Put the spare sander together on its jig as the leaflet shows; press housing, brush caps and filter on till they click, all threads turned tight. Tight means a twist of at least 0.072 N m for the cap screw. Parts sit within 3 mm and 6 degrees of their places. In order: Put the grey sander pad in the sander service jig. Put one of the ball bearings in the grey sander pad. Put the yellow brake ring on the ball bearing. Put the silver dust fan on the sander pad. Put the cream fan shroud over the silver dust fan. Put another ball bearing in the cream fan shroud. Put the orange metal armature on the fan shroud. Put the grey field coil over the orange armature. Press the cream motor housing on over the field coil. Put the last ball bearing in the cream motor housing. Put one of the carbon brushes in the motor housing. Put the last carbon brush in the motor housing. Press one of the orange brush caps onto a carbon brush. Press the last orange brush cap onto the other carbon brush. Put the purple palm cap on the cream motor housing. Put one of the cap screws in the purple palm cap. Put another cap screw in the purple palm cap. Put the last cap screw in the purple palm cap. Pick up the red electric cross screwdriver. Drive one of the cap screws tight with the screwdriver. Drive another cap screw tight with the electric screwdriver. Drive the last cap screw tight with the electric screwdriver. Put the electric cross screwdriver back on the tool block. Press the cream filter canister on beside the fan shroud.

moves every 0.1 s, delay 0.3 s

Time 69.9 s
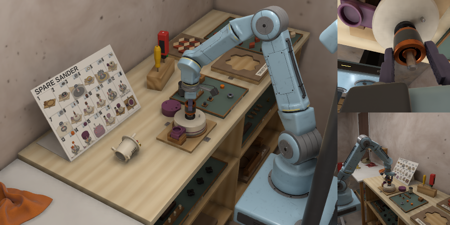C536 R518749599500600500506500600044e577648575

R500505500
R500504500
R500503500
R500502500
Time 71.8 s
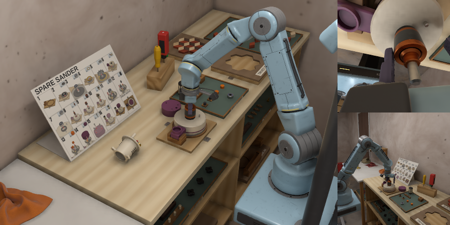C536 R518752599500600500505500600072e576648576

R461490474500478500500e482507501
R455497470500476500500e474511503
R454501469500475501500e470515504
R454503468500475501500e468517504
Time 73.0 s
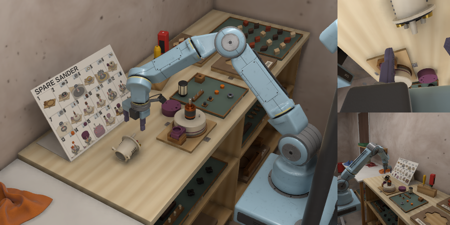C536 R469750565499600498421500561072e544667574

hold
R500500500
hold
R501505500
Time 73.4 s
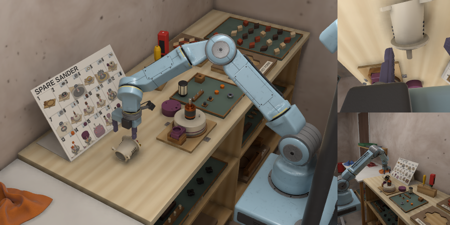C536 R465753563499600498415500553072e540670574

R502514499499501500500
R502524499499502500500
R500530499
R500530499
R500526500
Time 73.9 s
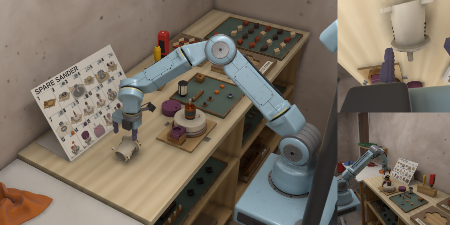C536 R465758563498600497416500554072e538672575

R500519500
R498509500
R498502501
R499500501
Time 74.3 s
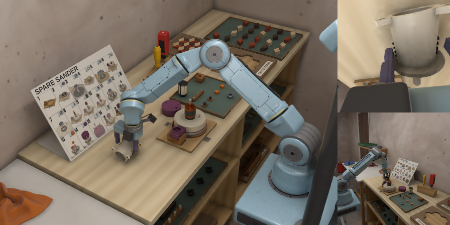C536 R465770562499600497416500555072e535677576

hold
hold
R500500500500501500460
R500500500500501500460
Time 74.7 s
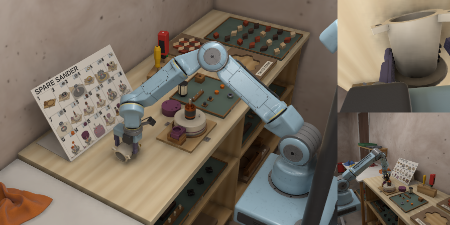C536 R465771563498600497416500555072e534678576

R500500500501500500460
R500500500501500500460
R500500500500500500490
R500500500500500500490
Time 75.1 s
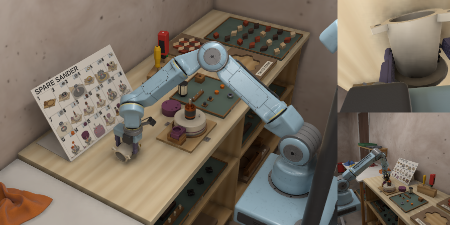C536 R465771563498600498417500555058e534678576

R501495501500502500490e502500503
R501487501500507500500
R504480504500515500500
R508477505500522500500
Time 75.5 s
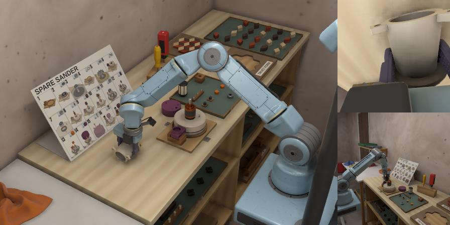C536 R465771563498600498417500555057e535678577

R511476509500526500500
R512477511500528500500
R513478511500529500500
R513479511500529500500
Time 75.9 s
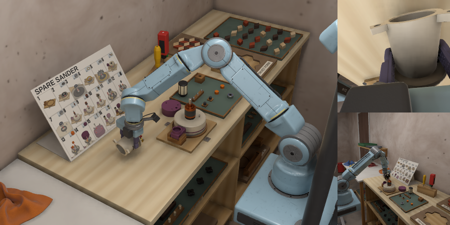C536 R467763564498600498434500575057e540671575

R513479511500528499500
R514479511500528498500
R515480511500527494500
R515482511500526489500
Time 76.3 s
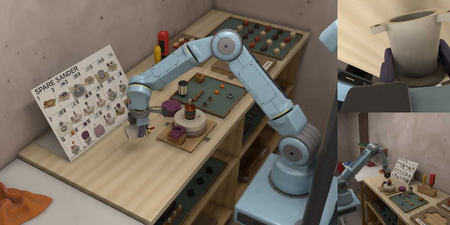C536 R473753569497600499472500596057e547663572

R515483510499525486500
R515483510498524485500
R515484510496524486500
R515485510494524486500e498506509
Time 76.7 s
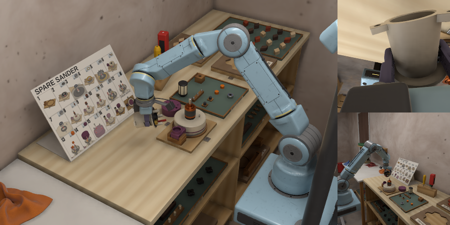C536 R479745574508600498513501599057e549659569

R516485511493524486500e499507512
R516485511492525487500
R515486510491525488500
R515487511490524489500
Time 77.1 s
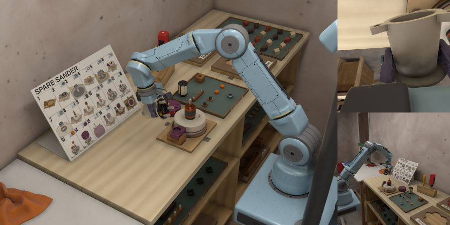C536 R486738578526595485548501588057e548661571

R515489512488524490500
R515489512487525491500
R515491513487525492500
R514492513487524493500
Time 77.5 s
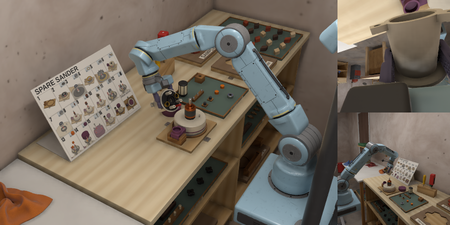C536 R493732583532587462577500564057e550663577

R514494514486524495500
R514496515485525496500
R513498516485525498500
R511500516486524499500
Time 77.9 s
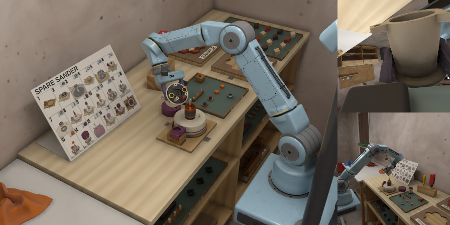C536 R499728588521573435595500530057e556663584

R511501516486525500500
R511502516486525502500
R511503517486524504500
R510505518486524505500
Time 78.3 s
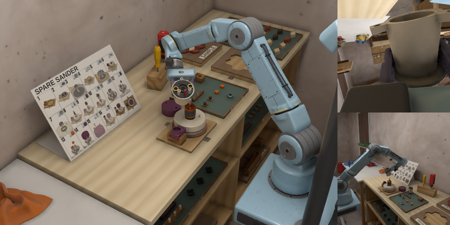C536 R504728595494557418600500493057e565663590

R509507518486525505500
R508508517487524507500
R507512514490520507500
R505517509493513505500
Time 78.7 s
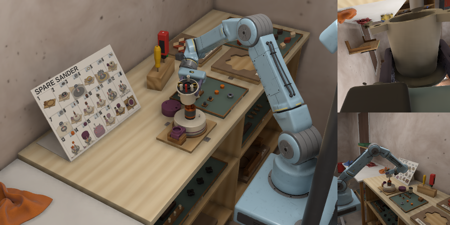C536 R509730603460537416590500457057e572663595

R502515504496507503500
R501508502
hold
hold
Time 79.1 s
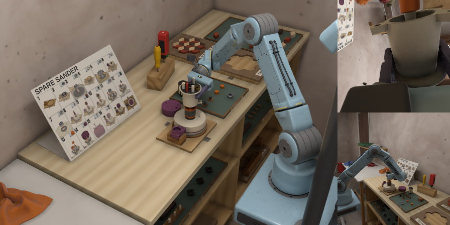C536 R511736607436522426576500435057e576665599

hold
R500500499499501499500
R500502499499503499500
R500503500
R500504500
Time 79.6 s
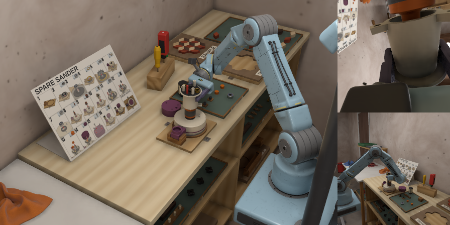C536 R512737608435521427575500434057e576666599

R500505500
R501506500
R501506500
R500506500
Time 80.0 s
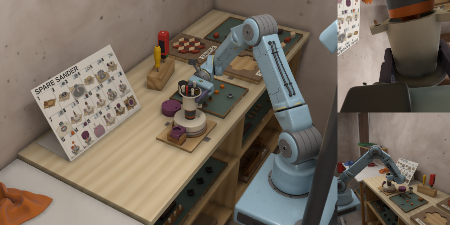C536 R512738608434521428573499432057e575666600

R500505500
R500505500
R500505500
R500505500
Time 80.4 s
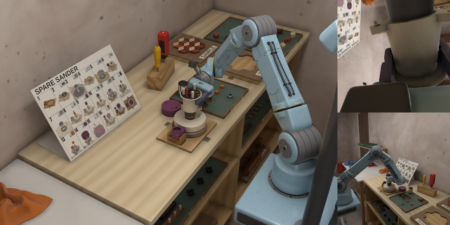C536 R512741608434521428573499432057e575667601

R500505500
R500505500
R500505500
R500505500
